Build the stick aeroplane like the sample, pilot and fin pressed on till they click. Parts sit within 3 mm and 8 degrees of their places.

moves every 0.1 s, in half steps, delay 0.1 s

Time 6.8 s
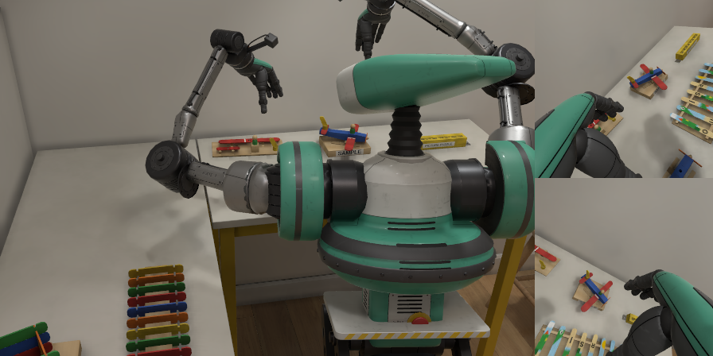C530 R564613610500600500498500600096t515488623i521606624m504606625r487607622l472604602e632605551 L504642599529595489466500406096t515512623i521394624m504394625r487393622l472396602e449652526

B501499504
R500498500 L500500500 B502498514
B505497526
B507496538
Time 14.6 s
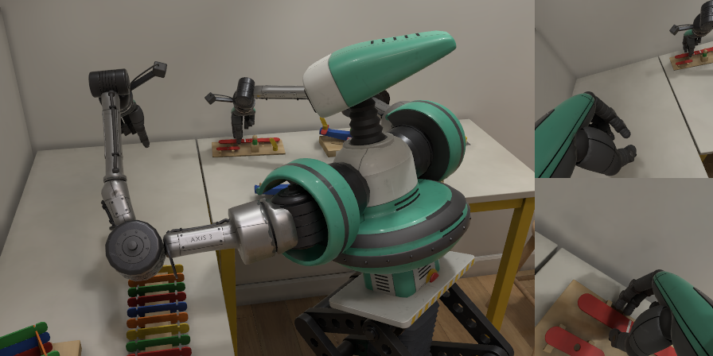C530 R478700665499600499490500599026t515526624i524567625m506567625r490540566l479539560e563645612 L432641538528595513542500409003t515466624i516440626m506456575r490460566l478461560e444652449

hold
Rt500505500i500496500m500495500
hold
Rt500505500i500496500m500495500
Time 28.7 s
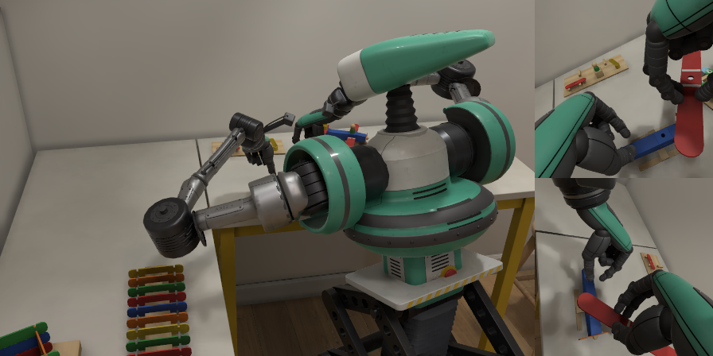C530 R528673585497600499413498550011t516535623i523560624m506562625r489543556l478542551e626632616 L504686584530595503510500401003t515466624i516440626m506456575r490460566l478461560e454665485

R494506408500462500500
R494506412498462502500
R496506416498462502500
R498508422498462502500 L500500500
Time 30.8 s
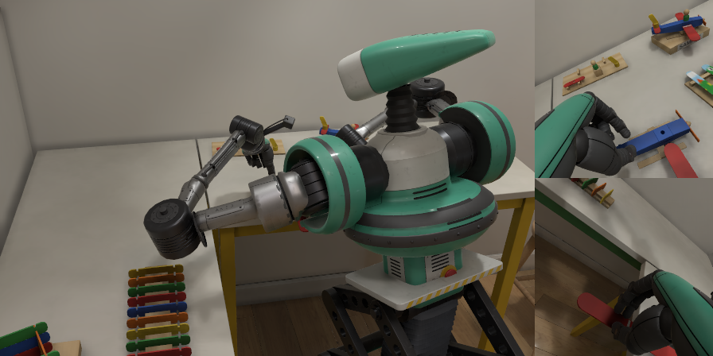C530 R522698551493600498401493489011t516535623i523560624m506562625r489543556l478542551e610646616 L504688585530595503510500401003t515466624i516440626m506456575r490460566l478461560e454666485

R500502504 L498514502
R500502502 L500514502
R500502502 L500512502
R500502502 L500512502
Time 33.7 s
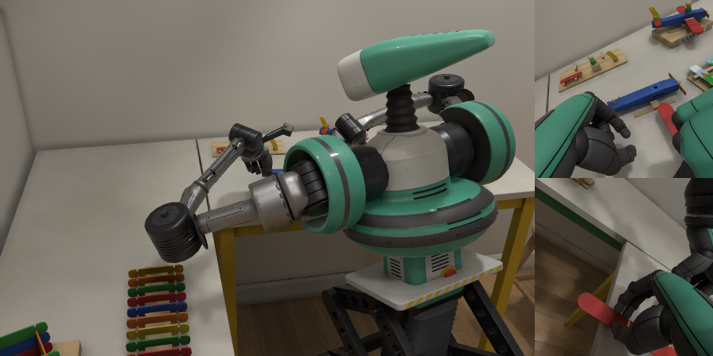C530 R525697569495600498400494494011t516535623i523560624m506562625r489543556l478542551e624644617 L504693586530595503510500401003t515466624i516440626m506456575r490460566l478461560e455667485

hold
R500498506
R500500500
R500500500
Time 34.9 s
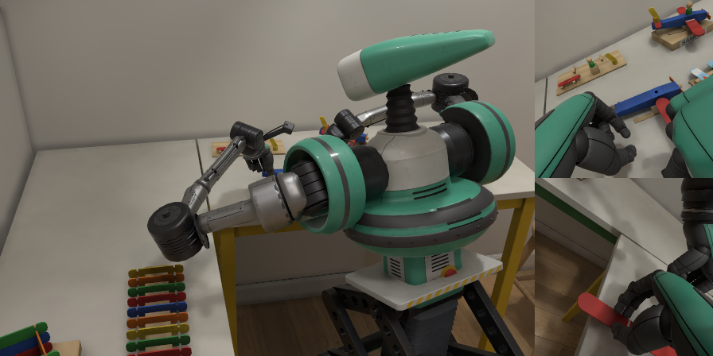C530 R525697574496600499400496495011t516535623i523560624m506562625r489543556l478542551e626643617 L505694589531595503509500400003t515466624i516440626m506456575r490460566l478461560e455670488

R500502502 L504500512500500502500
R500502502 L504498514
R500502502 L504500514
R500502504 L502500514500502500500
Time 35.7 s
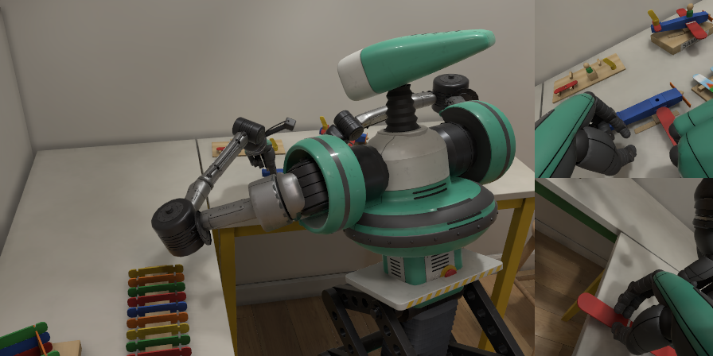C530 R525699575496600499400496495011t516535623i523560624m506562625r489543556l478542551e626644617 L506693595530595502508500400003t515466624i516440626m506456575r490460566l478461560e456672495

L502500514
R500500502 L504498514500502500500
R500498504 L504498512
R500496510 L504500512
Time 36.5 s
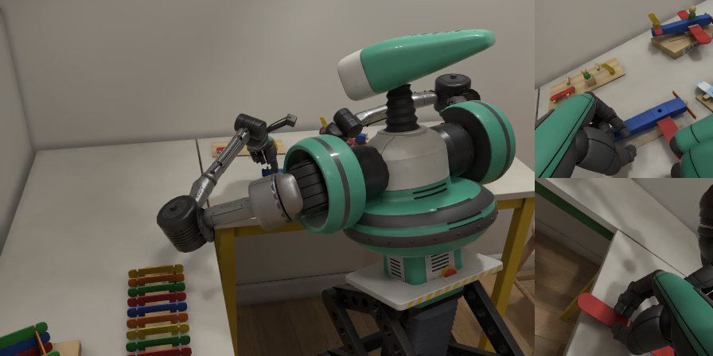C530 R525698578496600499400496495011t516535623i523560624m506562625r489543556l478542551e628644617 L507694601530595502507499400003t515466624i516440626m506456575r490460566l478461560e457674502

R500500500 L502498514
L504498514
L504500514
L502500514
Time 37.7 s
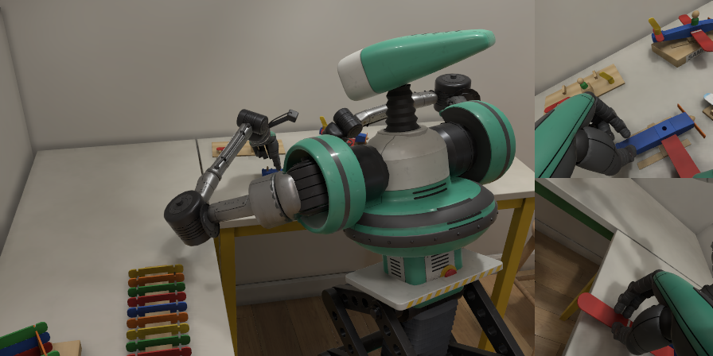C530 R525698578496600499400496495011t516535623i523560624m506562625r489543556l478542551e628644617 L508694609530595502505500400003t515466624i516440626m506456575r490460566l478461560e460676510

hold
R504500502500498502500 L502506500500498500500
R506500504500494502500 L502514500498496500500
R508500504500494502500 L502516500498496500500
R506500506500494502500 L500512500
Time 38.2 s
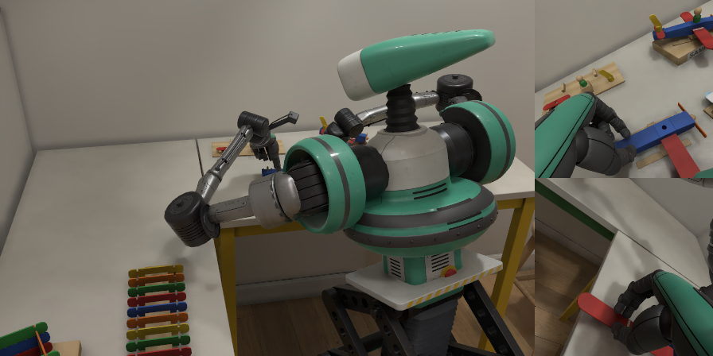C530 R526698579496600499400495492011t516535623i523560624m506562625r489543556l478542551e629644617 L509696609530595501507499400003t515466624i516440626m506456575r490460566l478461560e460676510

R502500520
R499500538 L500506498500500500500t500496499i500503499m500500499
R497502548 Lt501490497i501509497m500500497r500499498l501500498
R495502548502500500500 Lt502485495i503515495r500500497
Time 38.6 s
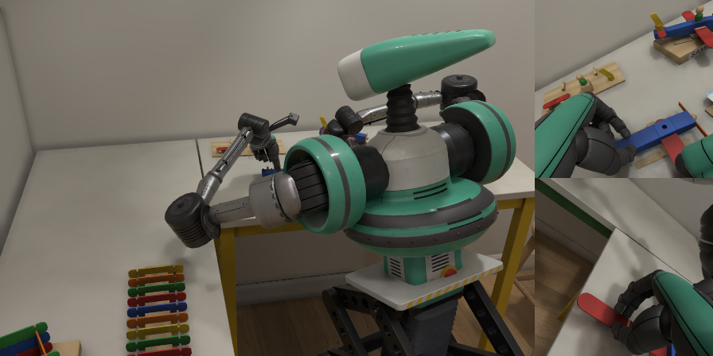C530 R526698584495600499401495490011t516536623i523560624m506562625r489543556l478542551e632644616 L509696609531595502508500400001t515464624i516441625m506456574r490460566l478461559e460677509

R495500548 Lt502485495i503516494m500500497r500500497l501499497
R495500548 Lm500500497r500500497
R495500548502500500500e504494500 Lt500487495i501514494m500500497r500500497l501500498
R495500544 Lt500491497i500511496m500500497r500500497l500500498
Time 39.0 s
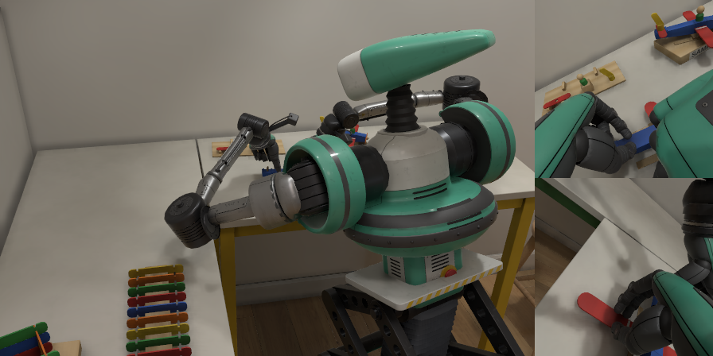C530 R525699594495600499401495490011t516535623i523560624m506562625r489543556l478542551e633645616 L508696609530595502508500400000t516462624i517442625m506456570r490460562l479460556e460677509

R497500528 Lt500494498i500508497m500500497r500500497l500500498
Lt500496498i500506498m500500497l500500498
Lt500497499i500504499m500500497r500499498l500499498
Lt500498499
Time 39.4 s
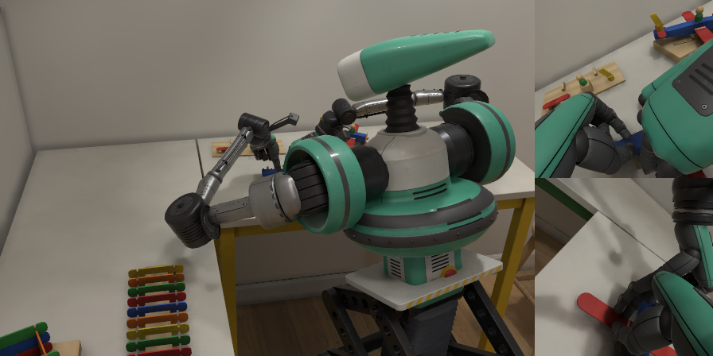C530 R525699599495600500401495490011t516535623i523560624m506562625r489543556l478542551e634644616 L509696609531595502508500400000t515463623i516442625m506456566r490460559l479460553e460677509

Lt501494499i501507498r499498499
R498500506502500500500 Lt501494498m500500499l500499499
R498500512 Lm500499498r500499499
R498500516502502500500 Lt501496499i501505498
R498500514502502500500 Lt500498500i500503499m500500501
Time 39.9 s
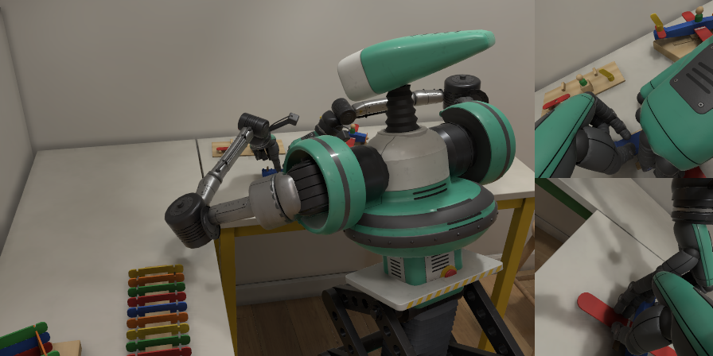C530 R524699600495600501401495490011t516535623i523560624m506562625r489543556l478542551e634644616 L509696609531595502508500400000t515463623i516443625m506455564r490458557l478458552e460677509

R500500508 Lr500500501l501501501
Lt500498499i500504499m500501502
R500498502 Lt500499499i500503499r500500502l500501502
Lt500500499i500502500m500500502r500501502
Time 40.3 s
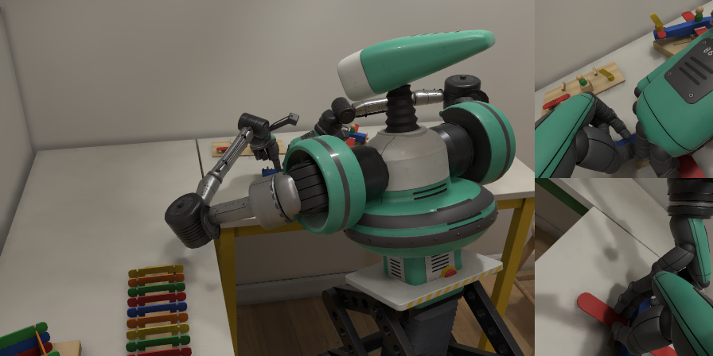C530 R524699602495600502401495491011t516535623i523560624m506562625r489543556l478542551e634644616 L509696609531595502508500400000t515463624i516442625m506456565r490458558l479459552e460677509

Lt501500500m500500502l500500502
Rt500501500i500501501m500499499r500500502l500499501 L500498498t500501501i500499500m500500502r500500502
R500498500t500495501i500504501m500502500r500499504l501498505 L500492498t500504501i500496500m500500502r500500503l500500502
R500486498t499491501i500506501m500505500r501497507l501498505 L500490500t499507501i499494500m500500502r500500504
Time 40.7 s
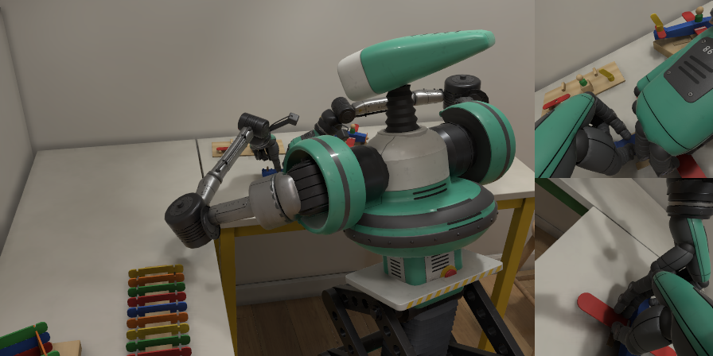C530 R524699602495600502401495491011t516536623i523561624m506562625r489543556l478542551e634644616 L509696609531595502508500400000t515463624i516443625m506456567r490459560l478459555e460677509

R500466498t499493501i500504500m500503500r501498507 L500486500t500504500i499496500m500502505l501502503
R500438498500504500500t500494500i500504500m500504500r500499505l500500502 L500472500500500502500t500502500l501502503
R500414500500510498500t500497500l500500502 L496456504500500504500i500499500m500501503r500500502
R498396504500514498500r500500502e498450496 L477446526500500510500m500499502l500500502
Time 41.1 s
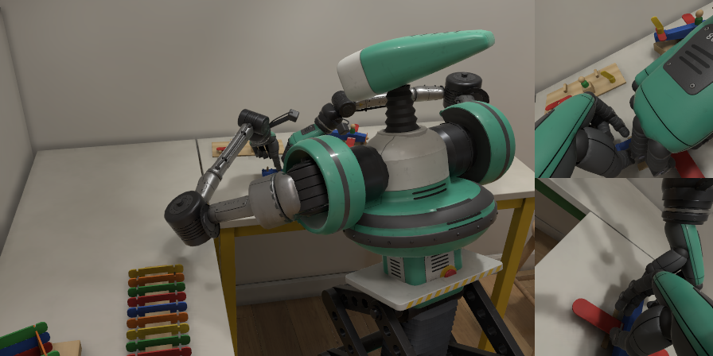C530 R524692602495600502400495492024t515528624i523566625m506566625r490540565l478540556e634642616 L509693609530595502508499400006t515469624i515438625m507458572r490459564l479461558e460676511

R498396512500518498500r500500501l500500502e496446494 L455448549498498516500r500501501
R495420536500524500500 L439464567498498516500r500501501
R493452560498532498500 L428486577500498514500
R490478582498536498500l501499501 L422500580500498514500
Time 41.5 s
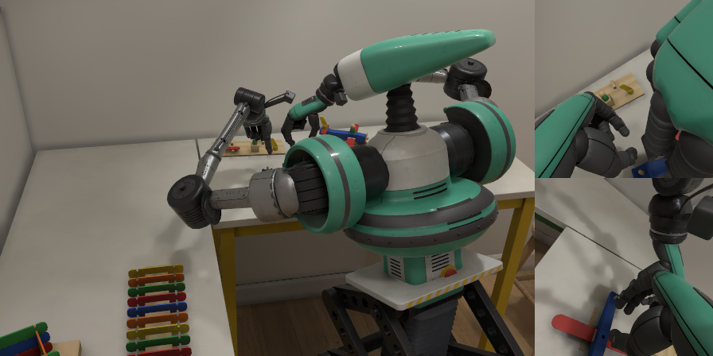C530 R524672605496600503400495505028t515526624i523568625m506568625r490540566l478540559e634632615 L501683617522598501508499400007t515469624i515437625m507457574r490459566l479461560e461670520

R488492594500538498500 L422500582500498514500e517472552
R488498598500538498500 L422500580500498514500e521468554
R488500598500538498500 L422500580502498514500e529468557
R488496600500538500500 L422502580502498514500e537466559
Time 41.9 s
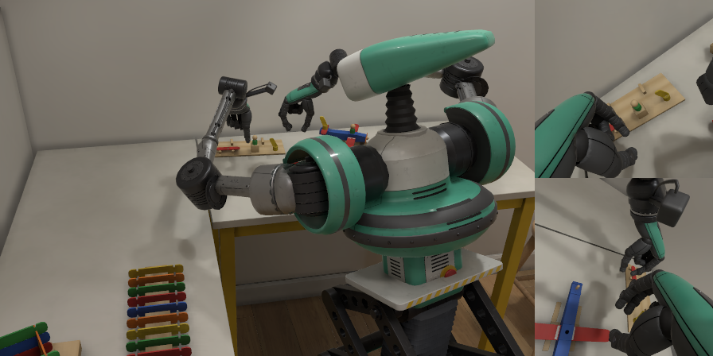C530 R522670623498600502405498531028t515526624i523568625m506568625r490540566l479539560e630631615 L485683634513599499509498400007t515469624i515437625m507457574r490460566l479461560e465664531

R488498598500540500500 L424508576502498516500e541464561
R490500598500540498500 L443528559502498516500
R490500592500536498500 L463546537502498516500
R493498558502522500500 L482538518
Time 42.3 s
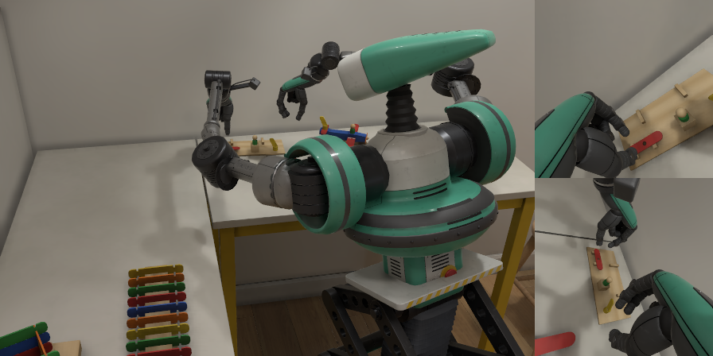C530 R519669644499600501418499557028t515526624i523568625m506568625r490540566l479539560e624629615 L471686649504600498510498400007t515469624i515437625m507457574r490460566l479461560e473658543

R498500522
R500498500502502500500
hold
hold
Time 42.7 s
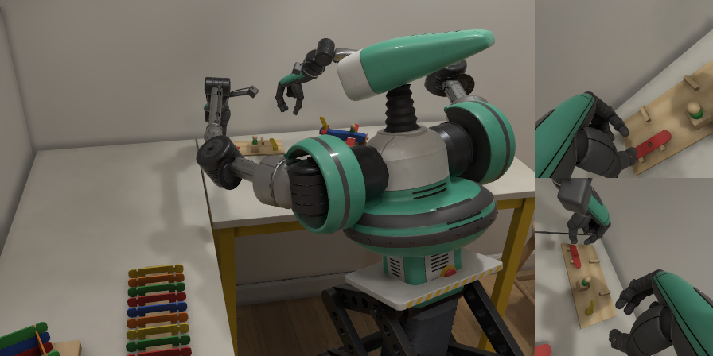C530 R519669651499600501424499565028t515526624i523568625m506568625r490540566l479539560e620629615 L468690651500600499510499401007t515469624i515437625m507457574r490460566l479461560e475659544

L506520500
R500500500 L510536498
L510544496
L504536496
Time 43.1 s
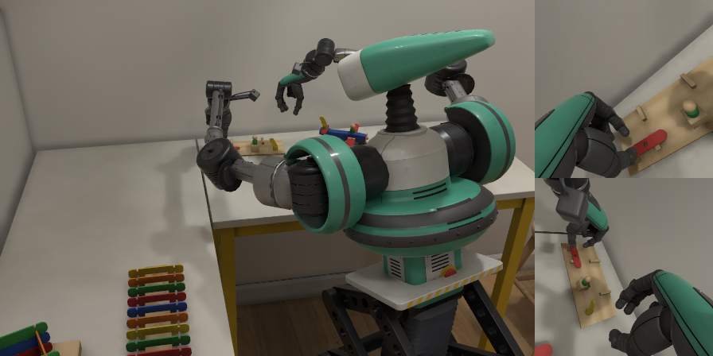C530 R519669651500600501424499565028t515526624i523568625m506568625r490540566l479539560e620629615 L469694651500600499510499401007t515469624i515437625m507457574r490460566l479461560e475661544

L500528498
L500518500
L500510500
hold
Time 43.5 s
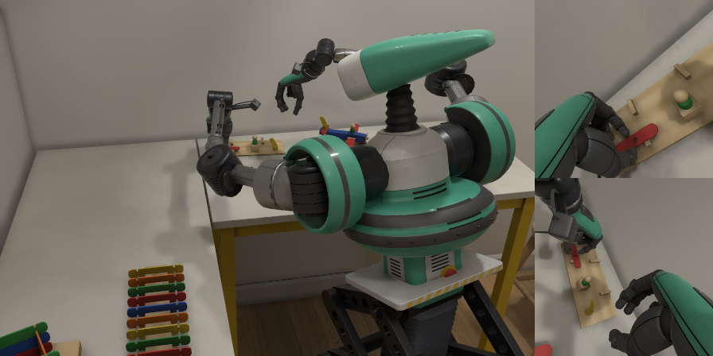C530 R518669651500600501424499565028t515526624i523568625m506568625r490540566l479539560e620629615 L470700651500600499510499401007t515469624i515437625m507457574r490460566l479461560e475664543

hold
Lt500498500i500502500
Lt500495500i500504500
hold
Lt500498499i500502499
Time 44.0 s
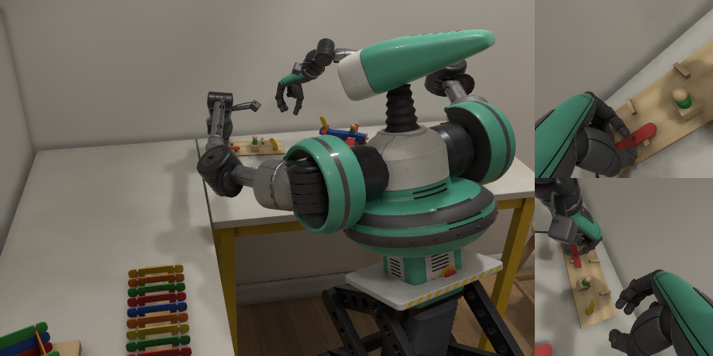C530 R519669651500600501424499565028t515526624i523568625m506568625r490540566l479539560e620629615 L470701651500600499510499401005t515468625i515438626m507457574r490460566l479461560e475664543

Lt501494498i501507498m500500498r500500498l500499498
Lt501492497i501508497m500500497r500500497l501500497
Lt501491498i501508498m500500497l501500497
Lm500500497r500500497l501500497
Lt501493498m500500497r500500497
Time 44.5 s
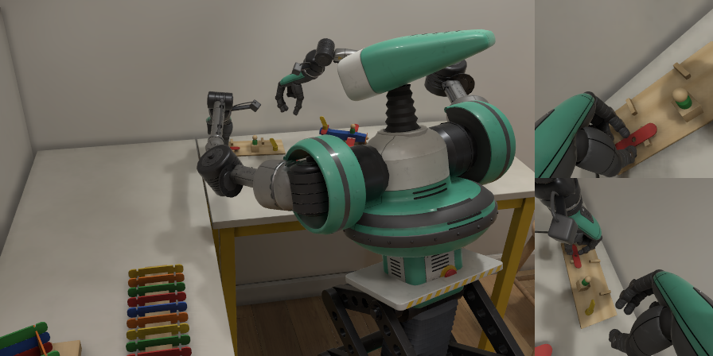C530 R519669651500600501424499565028t515526624i523568625m506568625r490540566l479539560e620629615 L470701651500600499510499401004t515467624i515439625m507456571r490460563l479461557e475664543

Li501506498m500500497l500500498
Lm500500497r500500497l500500498
hold
L502498500m500500497r499499498l500499499
L500494500
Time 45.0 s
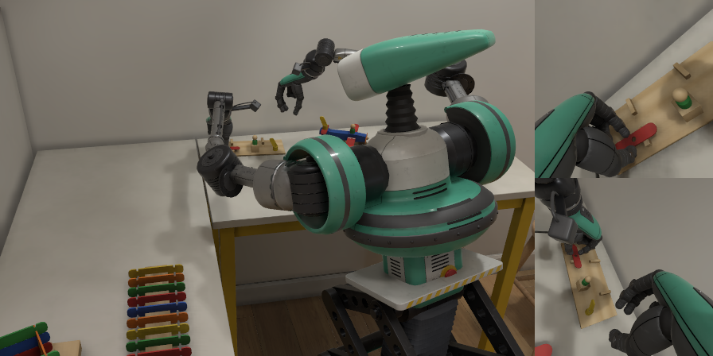C530 R519669651500600501424499565028t515526624i523568625m506568625r490540566l479539560e620629615 L470701651500600499510499401004t515466624i516439625m507456567r491460559l479461554e475664543

L500488500
L500480500r500499500l500499500
L500470500t500497499i500503499m500499500r500499499l500499499
L502476500m500499499
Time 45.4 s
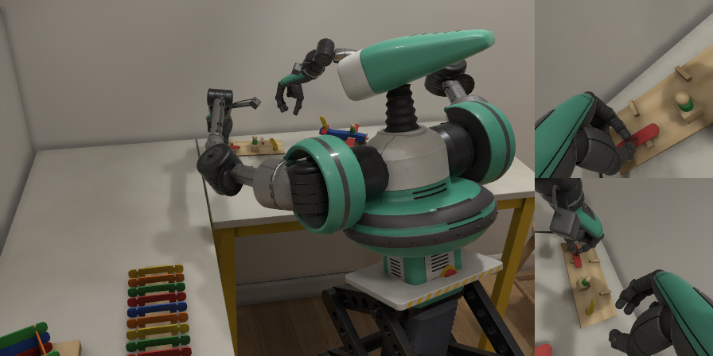C530 R518669651500600501424499565028t515526624i523568625m506568625r490540566l479539560e620629615 L470698651500600499510499401000t516461623i516443624m507456565r490459558l478459553e475663543

Lr500499498l500499498
Lm500499498
Lr500499499
L500494500500504500500r500499499
L500468498500516500500
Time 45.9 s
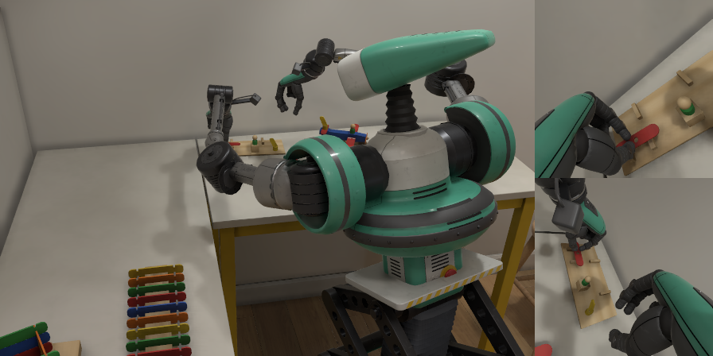C530 R518669651500600501424499565028t515526624i523568625m506568625r490540566l479539560e620629615 L470696651500600499510499401000t516461623i516444624m507455563r490458556l478458551e475662543

L502444496500530500500
L508440488500538500500
L516452480500540498500
L521468470498538498500
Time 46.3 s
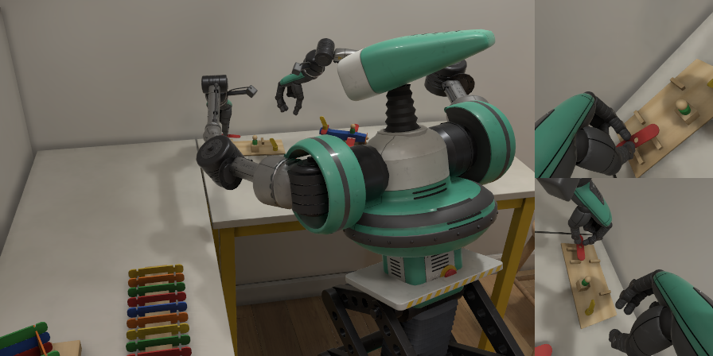C530 R519669651499600501424499565028t515526624i523568625m506568625r490540566l479539560e620629615 L471687650500600499492499400000t516461623i516444624m507455563r490457556l478458551e475658544

L529482463498538498500
L535492457498540498500e480510476
L537498453500540498500e479512474
L539500451498540498500
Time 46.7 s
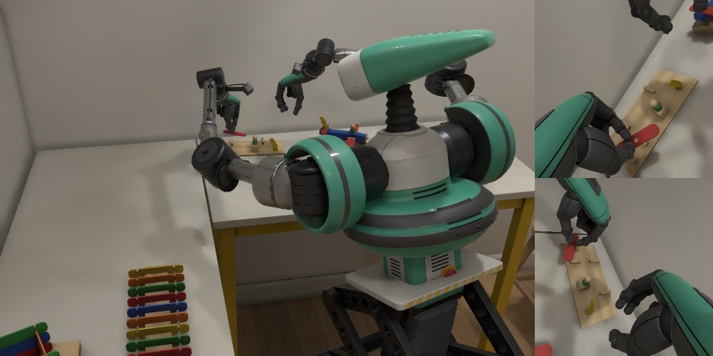C530 R519669651500600501424499565028t515526624i523568625m506568625r490540566l479539560e620629615 L476683643501600499464499407000t516461623i516444624m507455563r490457556l478458551e472659541

L541500449498540496500
L541500449498540496500
L539502451498538496500
L539502451498538498500
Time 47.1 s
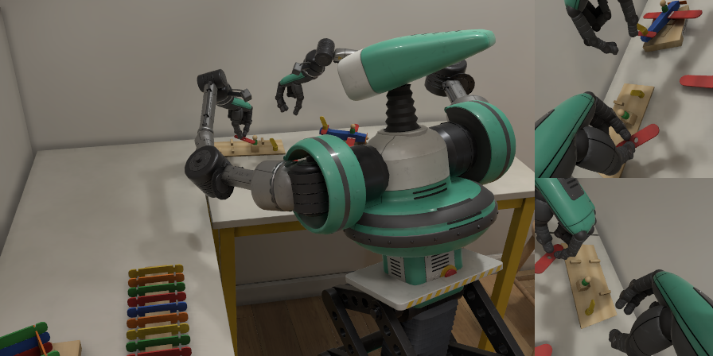C530 R519669651500600501424499565028t515526624i523568625m506568625r490540566l479539560e620629615 L484682632502600499439500421000t516461623i516444624m507455563r490457556l478458551e469662537

L541502451498540498500
L541500451498540498500
L539500451498540498500
L539500453498540498500
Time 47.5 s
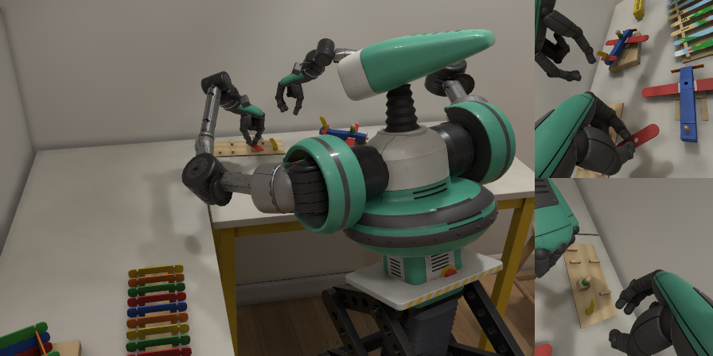C530 R519669651500600501424499565028t515526624i523568625m506568625r490540566l479539560e620629615 L492683622502600498419501441000t516461623i516444624m507455563r490457556l478458551e467665534

L537504455498540496500
L531510461498540496500
L525518468498538498500
L518530478498538498500
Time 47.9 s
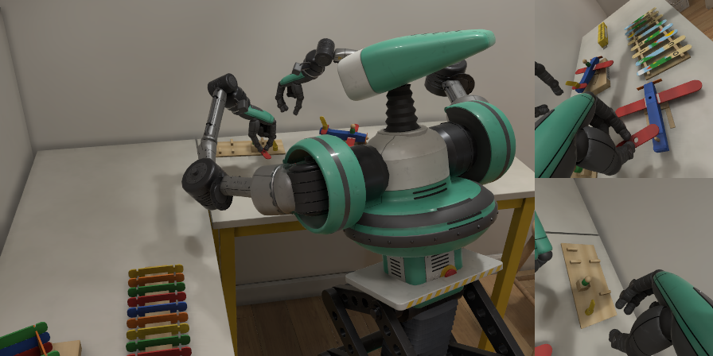C530 R519669651500600501424499565028t515526624i523568625m506568625r490540566l479539560e620629615 L499684613503600497406502467000t516461623i516444624m507455563r490457556l478458551e468667533

L510536486500536498500
L504524494500524500500
L502508498
hold
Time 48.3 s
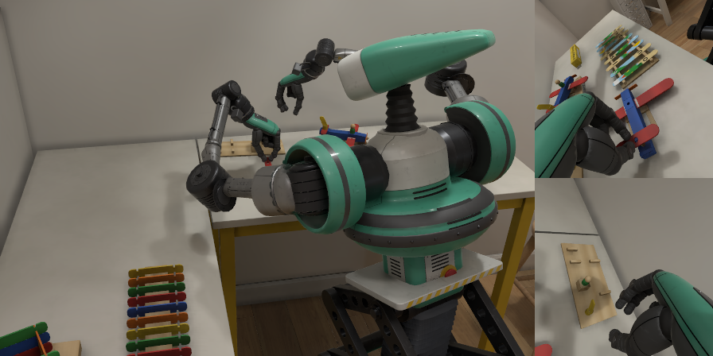C530 R518669651500600501424499565028t515526624i523568625m506568625r490540566l479539560e620629615 L502690610504600496401503490000t516461623i516444624m507455563r490457556l478458551e470669534

hold
L498506500500502500500
L498512500
L498514500
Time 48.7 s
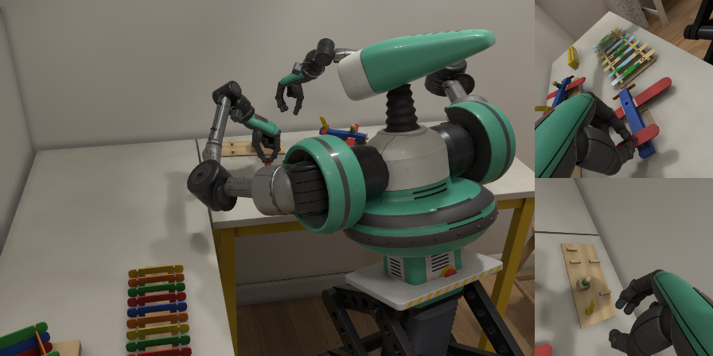C530 R519669651500600501424499565028t515526624i523568625m506568625r490540566l479539560e620629615 L502691610503600496400503492000t516461623i516444624m507455563r490457556l478458551e470669535

L500512500
L500514500e496500496
L500516498
L500512498
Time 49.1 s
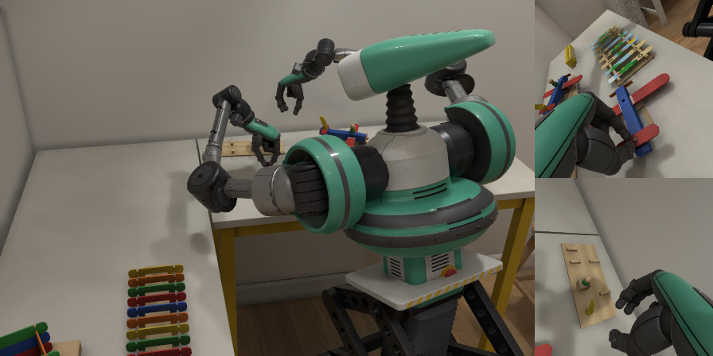C530 R519669651500600501424499565028t515526624i523568625m506568625r490540566l479539560e620629615 L502694610503600496400503492000t516461623i516444624m507455563r490457556l478458551e470670534

hold
hold
L500498500
hold
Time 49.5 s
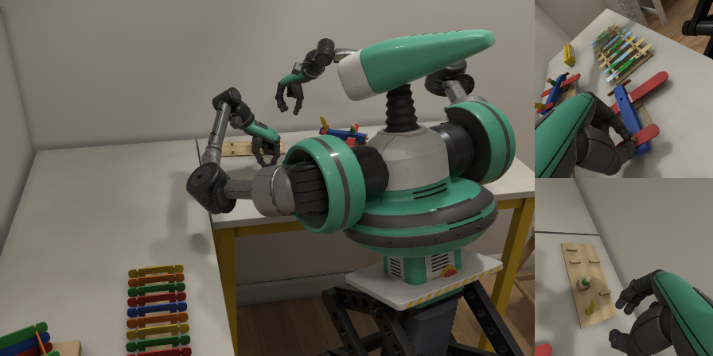C530 R519669651500600501424499565028t515526624i523568625m506568625r490540566l479539560e620629615 L502695610503600496400503492000t516461623i516444624m507455563r490457556l478458551e470671534

Lt500501500i500501500m500500502r500501502l500501501
Lt499505501i499496501m499502507r500501504l501502505
Lt499508502i499493502m499501507r500503507
Lt500508502m500501508r500502507
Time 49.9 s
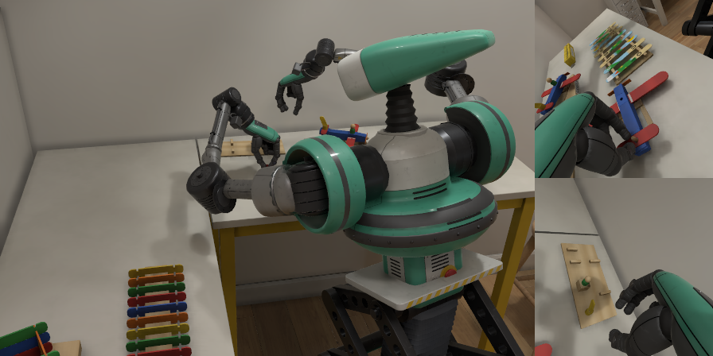C530 R519669651500600501424499565028t515526624i523568625m506568625r490540566l479539560e620629615 L502695610503600496400503492000t515464623i516441624m506456567r490458559l478460554e470671534

Ll500500502
Lt500502500l500500502
Lm500500502r500500502
L500496500t500499500i500501500l500500502
L500482500
